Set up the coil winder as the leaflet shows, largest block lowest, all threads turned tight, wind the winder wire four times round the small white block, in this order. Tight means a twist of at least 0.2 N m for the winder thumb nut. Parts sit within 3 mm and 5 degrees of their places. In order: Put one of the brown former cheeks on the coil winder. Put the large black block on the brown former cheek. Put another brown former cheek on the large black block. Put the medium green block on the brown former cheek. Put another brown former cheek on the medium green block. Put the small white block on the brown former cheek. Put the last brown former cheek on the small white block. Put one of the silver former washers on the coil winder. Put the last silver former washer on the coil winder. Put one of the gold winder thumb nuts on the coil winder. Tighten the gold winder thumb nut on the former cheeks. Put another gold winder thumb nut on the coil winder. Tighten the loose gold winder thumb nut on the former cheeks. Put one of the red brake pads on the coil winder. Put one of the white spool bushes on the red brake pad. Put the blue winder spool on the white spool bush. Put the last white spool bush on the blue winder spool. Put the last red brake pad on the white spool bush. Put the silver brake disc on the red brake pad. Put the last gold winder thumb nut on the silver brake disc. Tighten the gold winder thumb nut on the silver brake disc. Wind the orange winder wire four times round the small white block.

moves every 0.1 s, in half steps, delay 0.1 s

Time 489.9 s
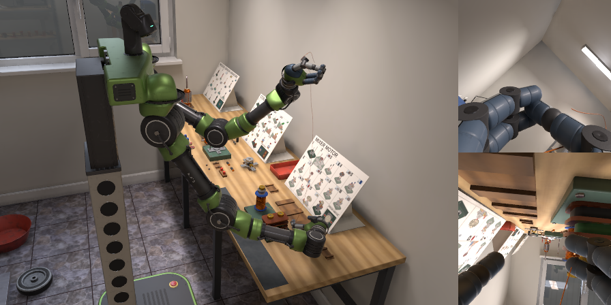C528 R583747570474539589409520465055t500464646i512535647m488535647e499706526 L574583554552460425426435484000t500500643i512497645m488498645e492670616

R508492460
R504494473
Rm500501500
R498496496 L495498503499500498500
hold
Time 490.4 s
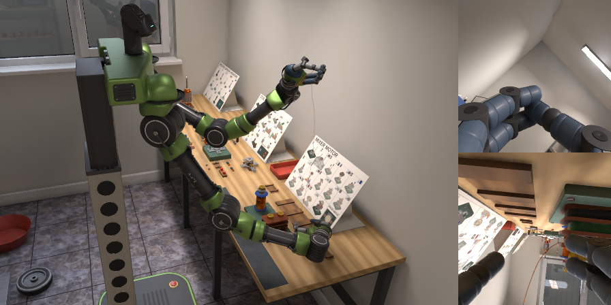C528 R585746564474538589408520465054t500464646i512535647m488535647e501704524 L574583554552460425426435484000t500500643i512497645m488498645e492670616

hold
hold
hold
hold
hold
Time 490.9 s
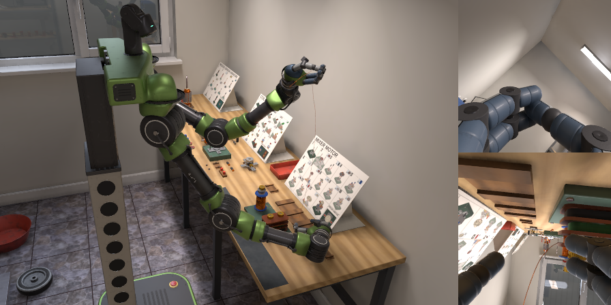C528 R585746563474539589409520465055t500464646i512535647m488536647e501704524 L574583554552459425425435484000t500500643i512497645m488498645e492670616

hold
hold
L496498502
hold
hold
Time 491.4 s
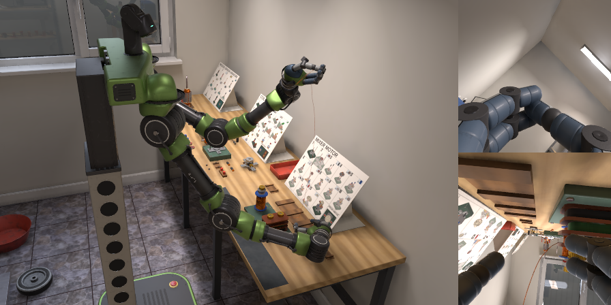C528 R585746563474539589409520465055t500464646i512535647m488536647e501704524 L574583554552459425425435484000t500500643i512497645m488498645e492670616

hold
hold
hold
hold
hold
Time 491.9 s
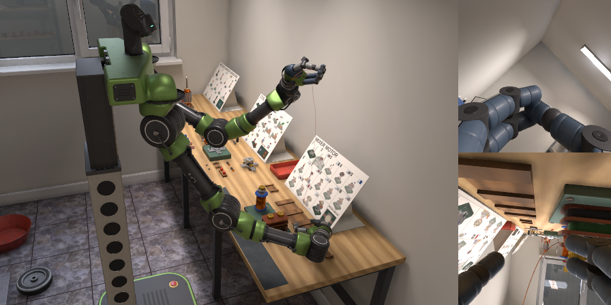C528 R585746563474539589409520465055t500464646i512535647m488536647e501704524 L574583554552459425425435484000t500500643i512497645m488498645e492670616

hold
hold
hold
hold
hold
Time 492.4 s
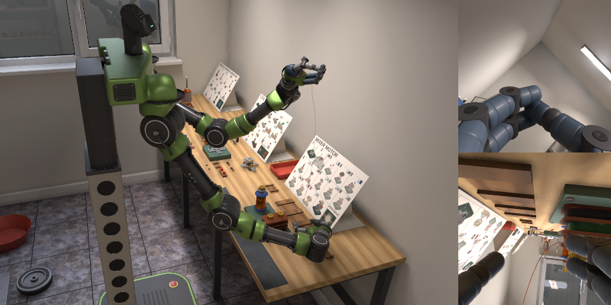C528 R585746563474539589409520465055t500464646i512535647m488536647e501704524 L574583554552459425425436484000t500500643i512497645m488498645e492670616

hold
hold
hold
hold
hold
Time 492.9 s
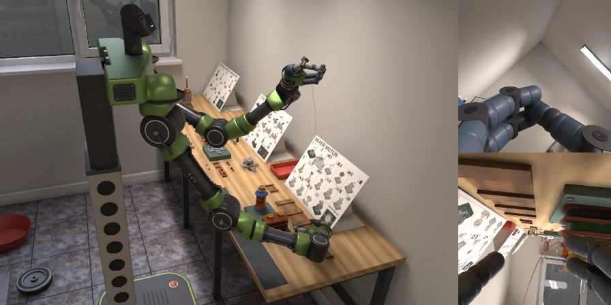C528 R585746563474539589409520465055t500464646i512535647m488536647e501704524 L574583554552459425425435484000t500500643i512497645m488498645e492670616

hold
hold
hold
hold
hold
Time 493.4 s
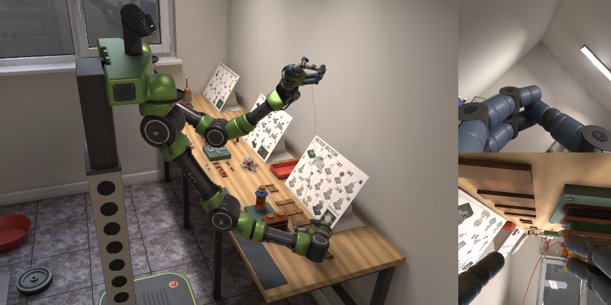C528 R585746563474539589409520465055t500464646i512535647m488536647e501704524 L574583554552459425425435484000t500500643i512497645m488498645e492670616

hold
hold
hold
hold
hold
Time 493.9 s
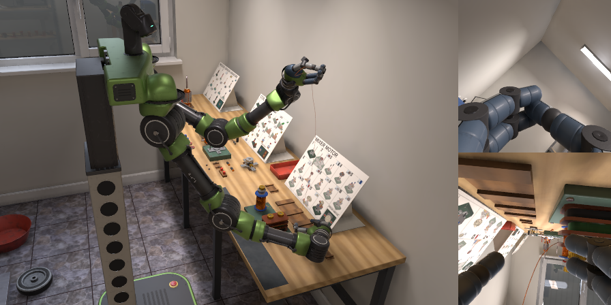C528 R585746563474539589409520465055t500464646i512535647m488536647e501704524 L574583554552459425425435484000t500500643i512497645m488498645e492670616

hold
hold
hold
hold
hold
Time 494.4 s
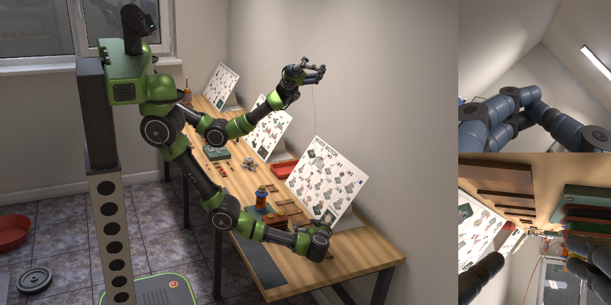C528 R585746563474539589409520465055t500464646i512535647m488536647e501704524 L574583554552459425425435484000t500500643i512497645m488498645e492670616

hold
hold
hold
hold
hold
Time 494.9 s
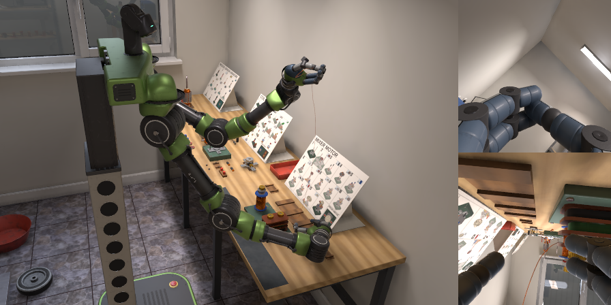C528 R585746563474539589409520465055t500464646i512535647m488536647e501704524 L574583554552459425425435484000t500500643i512497645m488498645e492670616

hold
hold
hold
hold
hold
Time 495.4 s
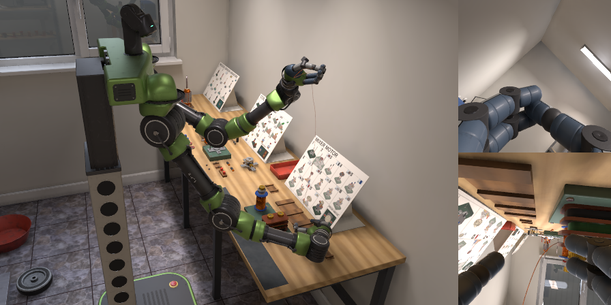C528 R585746563474539589409520465055t500464646i512535647m488536647e501704524 L574583554552459425425435484000t500500643i512497645m488498645e492670616

hold
hold
hold
hold
hold
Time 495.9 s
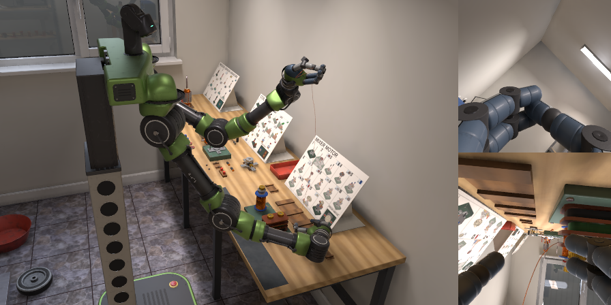C528 R585746563474539589409520465055t500464646i512535647m488536647e501704524 L574583554552459425425435484000t500500643i512497645m488498645e492670616

hold
hold
hold
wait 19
R496482509
R496464518
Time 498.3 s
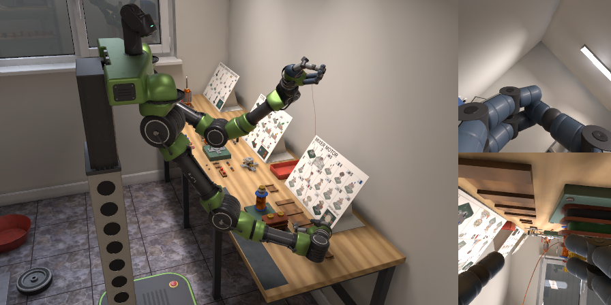C528 R585746563474539589409520465055t500464646i512535647m488536647e501704524 L574583554552459425425435484000t500500643i512497645m488498645e492670616

R494446528
R494440532
R492440536
R492446540
R487462545
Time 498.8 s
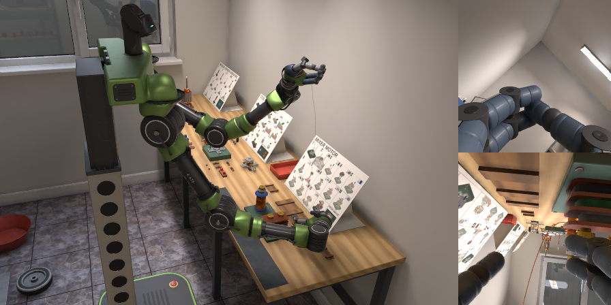C528 R584738568474539588409520465055t500464646i512535647m488536647e498706526 L574583554552459425425436484000t500500643i512497645m488498645e492670616

R485478549
R484492551
R484500551
R484504547
R486506541
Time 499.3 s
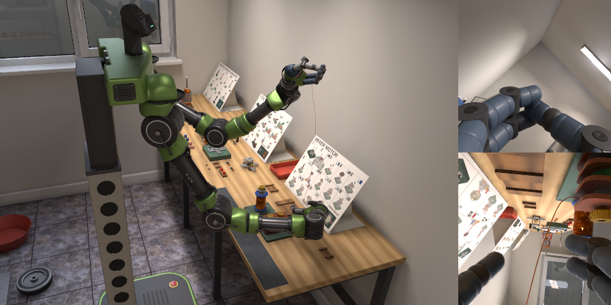C528 R582733578474539588409520465055t500464646i512535647m488536647e494708530 L574583554552459425425435484000t500500643i512497645m488498645e492670616

R490504528
hold
hold
R496498502
hold
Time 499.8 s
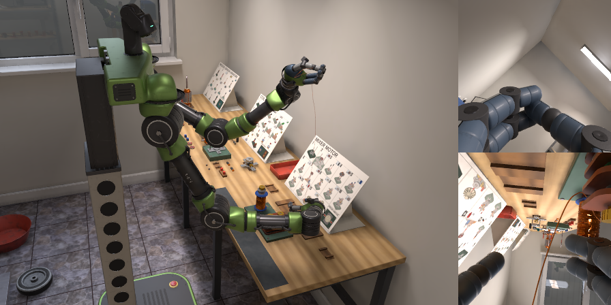C528 R581734583474539589409520465055t500464646i512535647m488536647e492709532 L574583554552459425425435484000t500500643i512497645m488498645e492670616

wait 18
Rt500504500i500496500m500496500
Rt500505500i500495500m500495500
Rt500505500i500495500m500495500
Rt500505500i500495500m500495500
Rt500505500i500495500m500495500
Rt500506500i500495500m500495500
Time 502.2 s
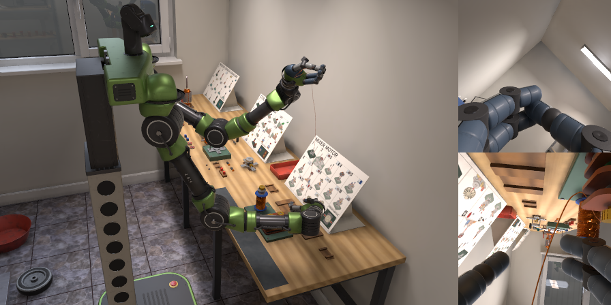C528 R581734583474539589409520465045t500469646i512530647m488531647e492709532 L574583554552459425425435484000t500500643i512497645m488498645e492670616

Rt500506500i500495500m500495500
Rt500506500i500495500m500495500
Rt500506500i500495500m500495500
Rt500506500i500495500m500495500
Rt500506500i500495500m500495500
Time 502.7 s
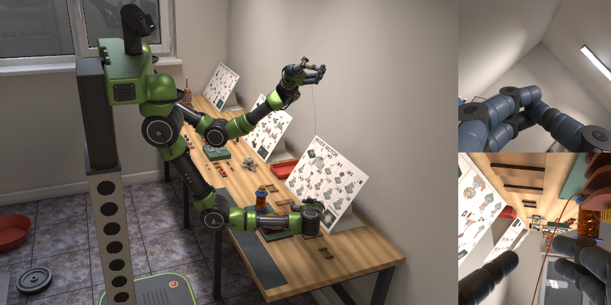C528 R581734583474539589409520465029t500478646i512523647m488524647e492709532 L574583554552459425425435484000t500500643i512497645m488498645e492670616

Rt500506500i500495500m500495500
Rt500506500i500495500m500495500
Rt500506500i500495500m500495500
Rt500506500i500495500m500495500
Rt500506500i500495500m500495500
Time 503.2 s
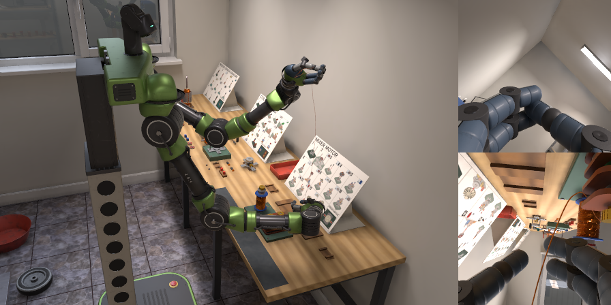C528 R581734583474539589409520465013t500486646i512516647m488517647e492709532 L574583554552459425425435484000t500500643i512497645m488498645e492670616

Rt500506500i500495500m500495500
Rt500505500i500495500m500494500
Ri500495500m500494500
Ri500495500m500494500
Rt500502499i500499499m500499499
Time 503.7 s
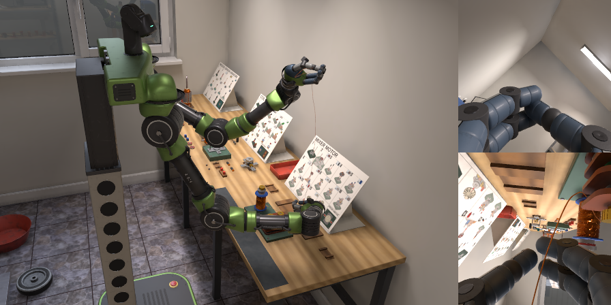C528 R581734583474539589409520465000t500494646i512509647m488509647e492709532 L574583554552459425425435484000t500500643i512497645m488498645e492670616

Rt500507497i500495498m500495498
Rt500513493i500490495m500490495
Rt500520488i500484492m500484492
Rt500514492i500488495m500488495
Rt500506497i500494498m500495498
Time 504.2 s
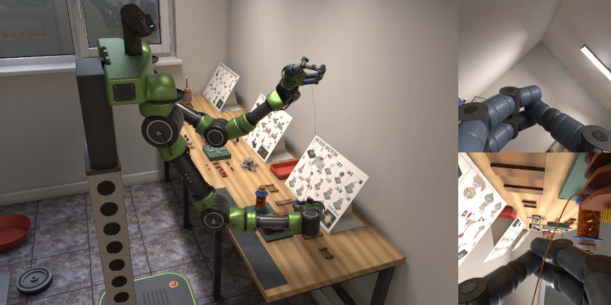C528 R581734583474539589409520465000t500500643i512504645m488504645e492709532 L574583554552459425425435484000t500500643i512497645m488498645e492670616

Rt500499500i500500501m500501500
Rt500498500i500501500m500501500
Rt500499500
hold
hold
hold
hold
hold
Rt500501500i500499500m500499500
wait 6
R500506496501502502500 L496508500
R502514490504502503500 L495520498
R504526482505502502500 L493532495
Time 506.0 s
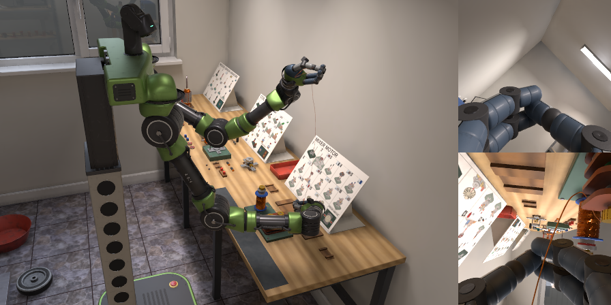C528 R581734583474539589408520465000t500497644i512506646m488506646e492709532 L574583554552459425425436484000t500500643i512497645m488498645e492670616

R506532477508502503500 L492536493
R502538474508500503500 L492532493
R498540474511502503500 L492524493
R491540473511502503500 L492510493
R482538474511502503500 L491498491
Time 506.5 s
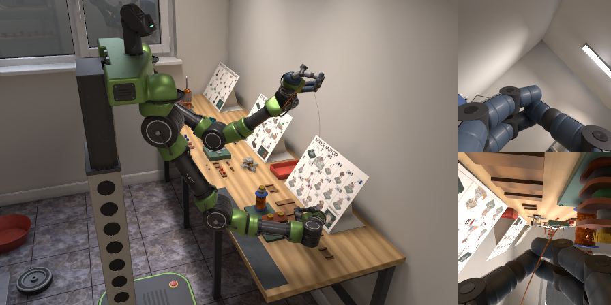C528 R582741578474533591408519467000t500497644i512506646m488506646e495708530 L574589552552459425425435484000t500500643i512497645m488498645e490674616

R479530477509500504500t500506498i500496498m500496498 L492488493
R479524482508500503500t500514493i500490495m500490495 L492484493
R485514490t500521488i500484492m500484492 L492486497
R491506496503500501500
hold
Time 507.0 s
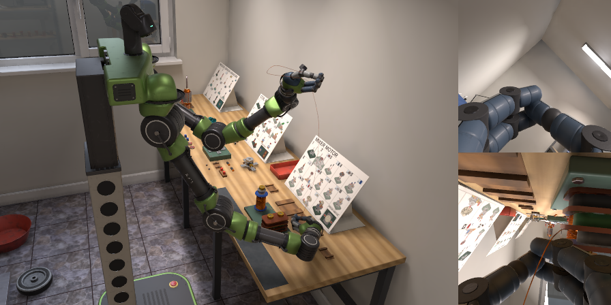C528 R579747574474526593407519469000t500501643i512505645m488505645e495708527 L573588550552459425425435484000t500500643i512497645m488498645e490673615

hold
hold
L496498502
hold
hold
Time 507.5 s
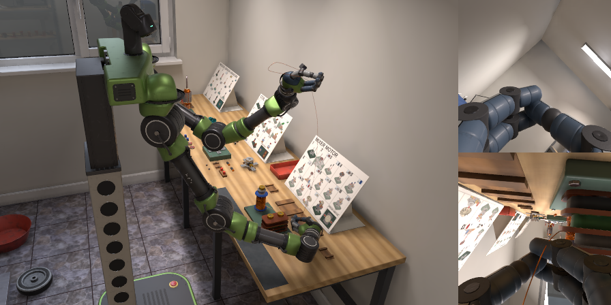C528 R579748574474526593407519469000t500502643i512504645m488504645e495708527 L573588551552459425425435484000t500500643i512497645m488498645e490673615

hold
hold
hold
hold
hold
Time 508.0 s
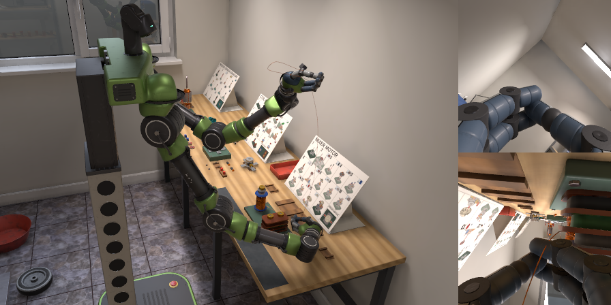C528 R579748574474526593407519469000t500502643i512504645m488504645e495708527 L573588551552459425425435484000t500500643i512497645m488498645e490673615

hold
hold
hold
hold
hold
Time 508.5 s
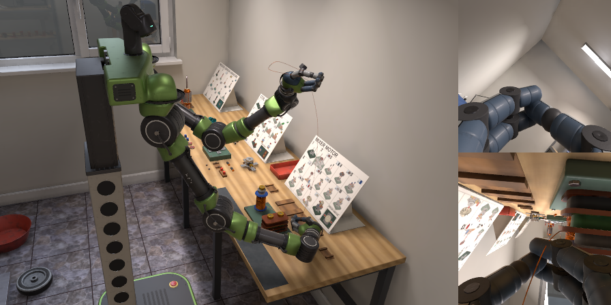C528 R579748574474526593407519469000t500502643i512504645m488504645e495708527 L573588551552459425425435484000t500500643i512497645m488498645e490673615

hold
hold
hold
hold
hold
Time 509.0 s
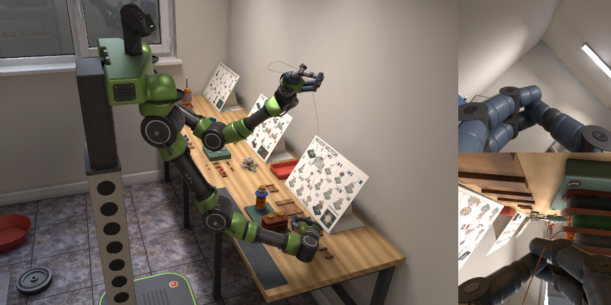C528 R579748574474526593407519469000t500502643i512504645m488504645e495708527 L573588551552459425425435484000t500500643i512497645m488498645e490673615

hold
hold
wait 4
R511490508503500501500 L493498504
R524480517505500502500 L489500506
R538464521510500506500 L482504509
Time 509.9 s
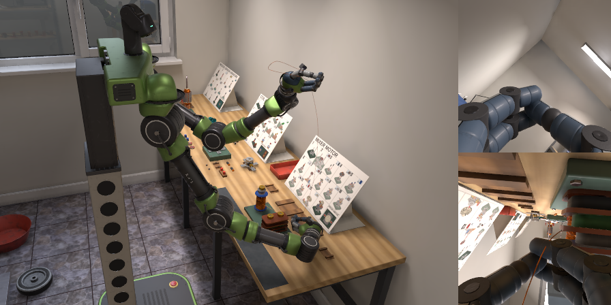C528 R579747574474525593407519469000t500502643i512504645m488504645e496708527 L573588551552459425425436484000t500500643i512497645m488498645e490673615

R538454516515500508500 L474508511
R510456493515500508500 L471508513
R475464466515500508500 L471508513
R444476448510500506500 L472508510
R431482446508498507500 L472506510
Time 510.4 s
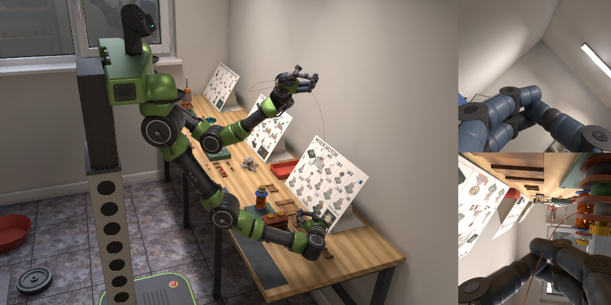C528 R582740573473515595406517471000t500502643i512504645m488504645e501704527 L569590553552459425425435484000t500500643i512497645m488498645e488677616

R431488455 L473506509
R440492468505496504500 L479506511
R460496480
R477498491
L495498503
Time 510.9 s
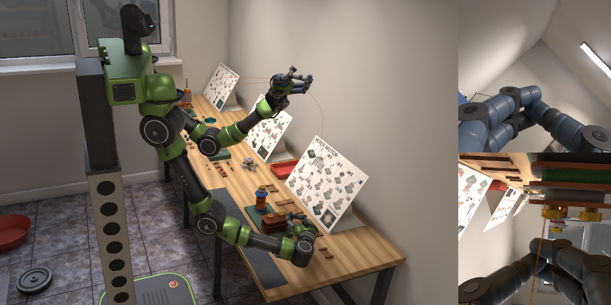C528 R571738566471511595406515470000t500502643i512504645m488504645e489711525 L565591554552459425425435484000t500500643i512497645m488498645e485681617

hold
hold
hold
hold
hold
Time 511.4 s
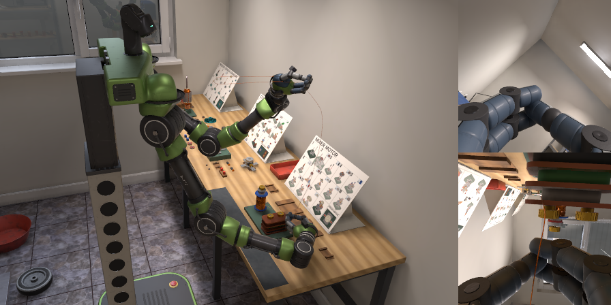C528 R570738565471511595406515470000t500502643i512504645m488504645e488711525 L565591554552459425425435484000t500500643i512497645m488498645e485681617

hold
hold
hold
hold
hold
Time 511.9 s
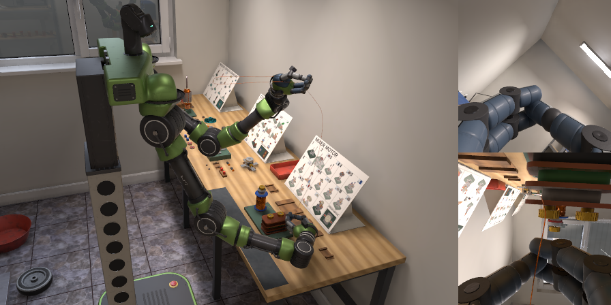C528 R570738565471511595406515470000t500502643i512504645m488504645e488711525 L565591554552459425425435484000t500500643i512497645m488498645e485681617

hold
hold
hold
hold
hold
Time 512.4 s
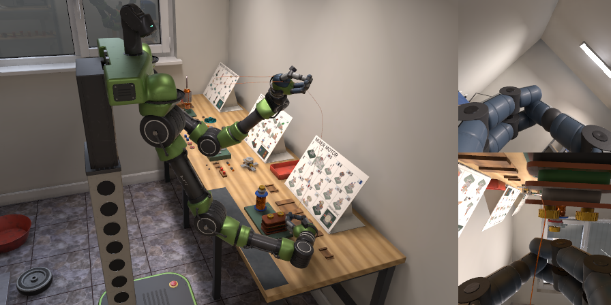C528 R570738565471511595406515470000t500502643i512504645m488504645e488711525 L565591554552459425425435484000t500500643i512497645m488498645e485681617

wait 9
R481498494 L493494499
R461498486500498500500 L489488497
R436502482498496501500 L484486495
R417506480496494502500 L480488497
R408512483495494503500 L478496498
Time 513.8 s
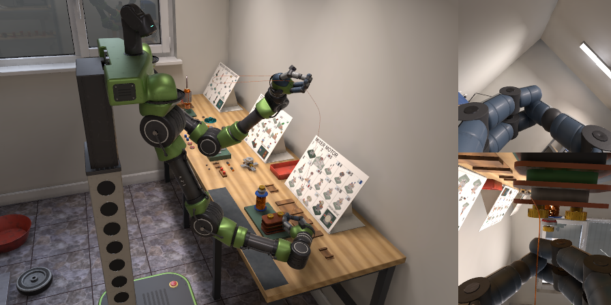C528 R566738564470511595406515469000t500502643i512504645m488504645e484713525 L564590554552459425425436484000t500500643i512497645m488498645e485681617

R403516488494494501500 L479504502
R404522494491492500500 L477512503
R406524497491492500500 L477520508
R415522502491492500500 L479520507
R429518503493494499500 L481518508
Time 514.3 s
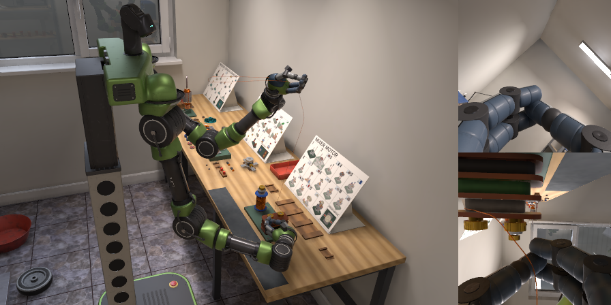C528 R547742561466516593407512464000t500502643i512504645m488504645e469718528 L560591554552459425425435484000t500500643i512497645m488498645e483684617

R454512502
R476506501 L491506505
hold
hold
hold
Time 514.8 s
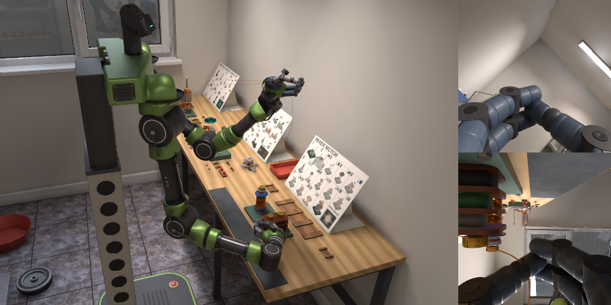C528 R538745562464519591408511462000t500502643i512504645m488504645e462719530 L558594554552459425425435484000t500500643i512497645m488498645e481686617

hold
hold
hold
hold
hold
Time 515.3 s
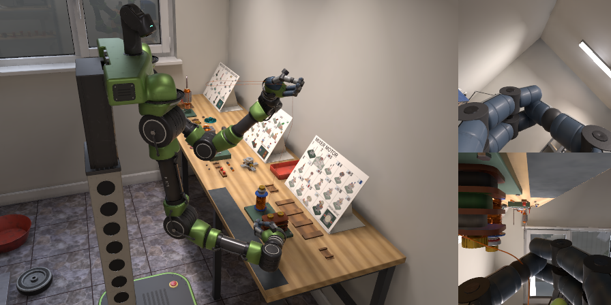C528 R538745562464519591408511461000t500502643i512504645m488504645e462719530 L558594555552459425425435484000t500500643i512497645m488498645e481686617

hold
hold
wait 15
R484504499497498499500 L493506504
R469512501496496500500 L489514506
R449522502491494500500 L483524511
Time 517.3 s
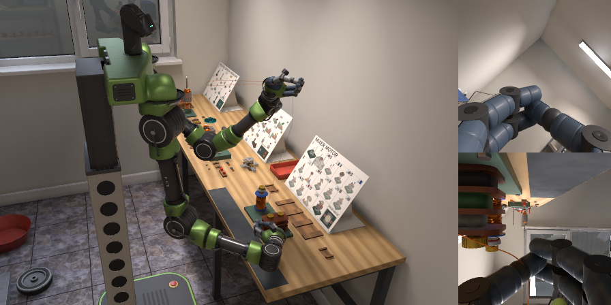C528 R538745562464519591409511461000t500502643i512504645m488504645e461719530 L558594555552459425425435484000t500500643i512497645m488498645e481686617

R436528507489492501500 L479528516
R430528512486490503500 L474530523
R427526516484488504500 L474528527
R435520518484488504500 L473522530
R448516518486488503500 L476516528
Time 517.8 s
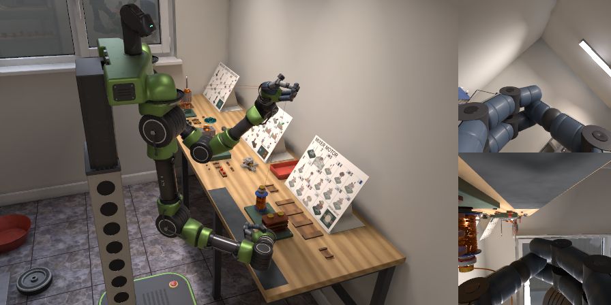C528 R527750563458525587411507455000t500502643i512504645m488504645e453720532 L555600558552459425425435484000t500500643i512497645m488498645e477692620

R466508513490492503500 L482508521
hold
Lt500484490
hold
Rt500508495i500491496m500491496
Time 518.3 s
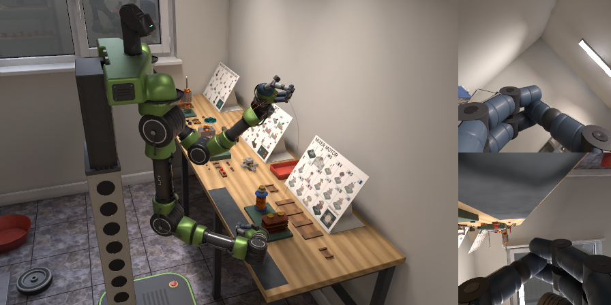C528 R520753565453530583413502450000t500502643i512504645m488504645e449720534 L552602561552459425425435484000t500500643i512497645m488498645e474694622

Rt500502498i500496498m500496498
Rt500497500i500501500m500501500
Rt500497501i500502501m500502501 L496498502
hold
R498500501t500498500m500501500
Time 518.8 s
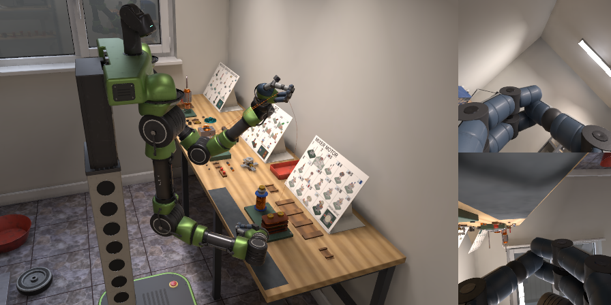C528 R520753565453530583413502450000t500498643i512505646m488505646e449720534 L552602561552459425425435484000t500500643i512497645m488498645e474694622

hold
hold
hold
hold
Rt500500501
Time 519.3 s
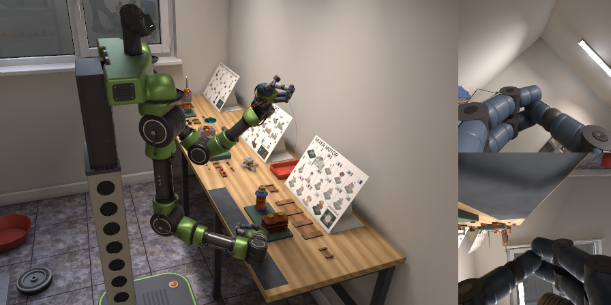C528 R520753565453530583413502450000t500497643i512506646m488506646e449720534 L552602561552459425425435484000t500500643i512497645m488498645e474694622

hold
Rm500499500
Ri500500499
Rm500499500
Ri500499500
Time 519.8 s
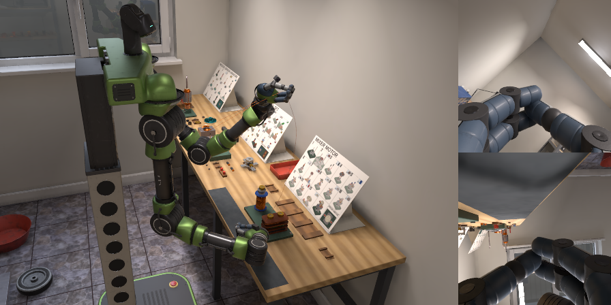C528 R520753565453530583413502450000t500497644i512506646m488506646e449720534 L552602561552459425425435484000t500500643i512497645m488498645e474694622

Ri500499500
hold
hold
hold
hold
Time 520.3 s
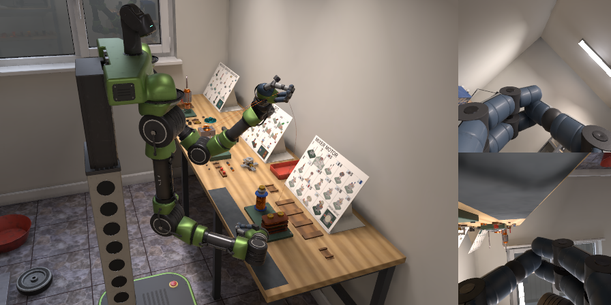C528 R520753565453530583413502450000t500497644i512506646m488506646e449720534 L552602561552459425425435484000t500500643i512497645m488498645e474694622

Rm500499500
hold
hold
hold
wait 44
R488498511496496500500 L490494512
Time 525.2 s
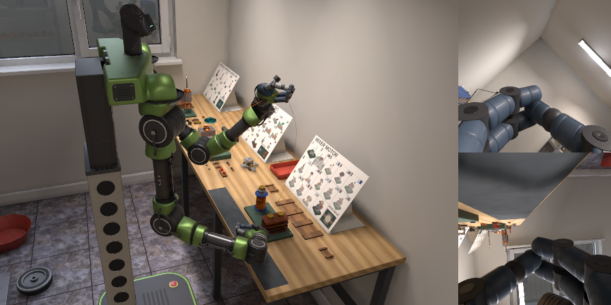C528 R520753565453530583413502450000t500497644i512506646m488506646e449720534 L552602561552459425425435484000t500500643i512497645m488498645e474694622

R475500522492492502500 L485492524
R464500539489490501500 L478488536
R458500549489488501500 L474484545
R460500553493490499500 L476482544
R468500546495492498500 L480482535
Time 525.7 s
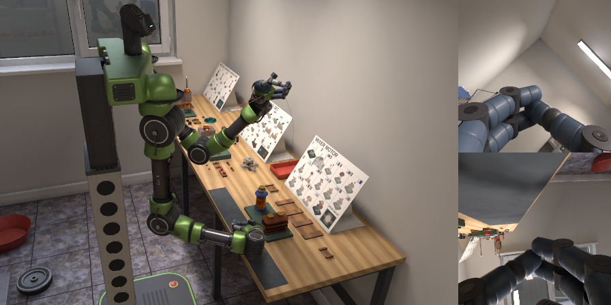C528 R515753571448534579416499445000t500497644i512506646m488506646e446720534 L550601567552459425425435484000t500500643i512497645m488498645e474695624

R480500531 L487486523
hold
hold
hold
hold
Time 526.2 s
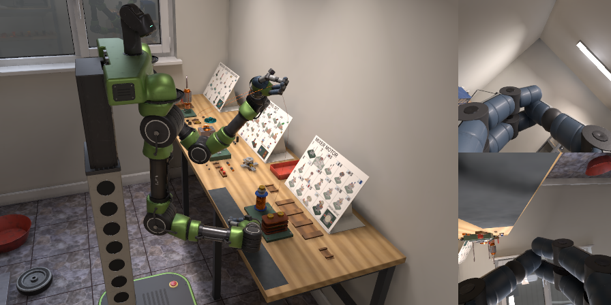C528 R512753576446536577418498443000t500497644i512506646m488506646e442720535 L548599570552459425425435484000t500500643i512497645m488498645e474696626

hold
hold
hold
hold
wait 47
R505494479
